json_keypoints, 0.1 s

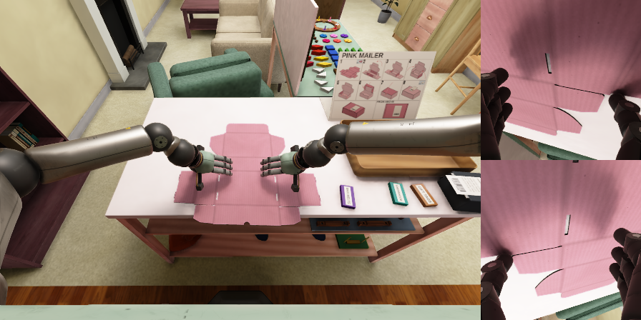R 593 -152 835, 40 26 -88, -10 96 24, 117, tips 0 -67 145, 23 67 147, 0 67 147, -23 67 147. L 601 105 834, 40 -26 -88, 13 96 -23, 117, tips 0 67 146, 23 -67 147, 0 -67 147, -23 -67 147. Base. Head 0 52. Camera 130 0 1483, 62 0 -79, 0 -100 0
{"right": {"points": [545.9, -183.7, 940.2, 600.3, -218.2, 818.0, 586.3, -86.0, 851.2], "thumb": [0.0, -67.4, 145.5], "index": [23.0, 67.3, 146.7], "middle": [0.0, 67.3, 146.6], "ring": [-23.0, 67.3, 146.6]}, "left": {"points": [552.4, 136.2, 938.9, 609.6, 170.5, 817.9, 591.9, 38.5, 849.5], "thumb": [0.0, 67.4, 145.5], "index": [23.0, -67.2, 146.8], "middle": [0.0, -67.2, 146.8], "ring": [-23.0, -67.2, 146.8]}, "base": [0.0, 0.0, 0.000], "head": [0.000, 0.902]}

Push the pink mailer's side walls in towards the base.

{"right": {"points": [511.6, -173.7, 938.5, 565.0, -206.7, 815.7, 551.1, -75.6, 849.9], "thumb": [0.0, -66.5, 145.8], "index": [23.0, 67.3, 146.1], "middle": [0.0, 67.3, 146.1], "ring": [-23.0, 67.3, 146.1]}, "left": {"points": [514.9, 148.5, 935.3, 570.7, 183.0, 813.3, 554.3, 49.7, 846.6], "thumb": [0.0, 67.7, 146.0], "index": [23.0, -67.5, 146.7], "middle": [0.0, -67.5, 146.7], "ring": [-23.0, -67.5, 146.7]}, "base": [0.1, 0.0, 0.000], "head": [-0.002, 0.902]}
